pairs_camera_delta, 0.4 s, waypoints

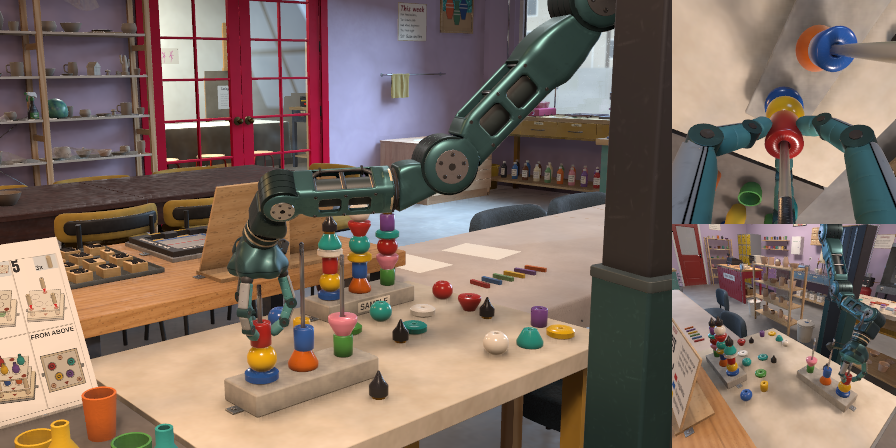R -126 173 1319, 1 98 19, 62 14 -77, 28, tips 0 -22 151, 19 11 152, -20 11 152. Base. Camera 549, -1 -98 -19

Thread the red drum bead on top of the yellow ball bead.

position x=+1 y=-16 z=-3 rotation rx=+0.2 ry=-0.4 rz=-0.8 grip=+3 thumb thumb_x=+0 thumb_y=-1 thumb_z=+0 index index_x=+2 index_y=+1 index_z=+0 middle middle_x=-2 middle_y=+1 middle_z=+0 | base forward=+0 left=+0 turn_left=+0.0
